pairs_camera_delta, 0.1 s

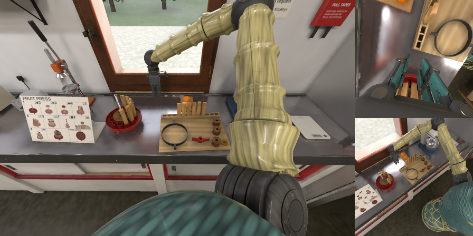R -135 -161 898, 1 70 71, 2 71 -70, 28. Base. Head -40 45. Camera 752, 0 -71 -71

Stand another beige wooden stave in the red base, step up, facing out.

position x=+58 y=+9 z=+2 rotation rx=-0.2 ry=+0.0 rz=-0.7 | base forward=+0 left=+0 turn_left=+0.0 | head pan=+0.1 tilt=+0.0
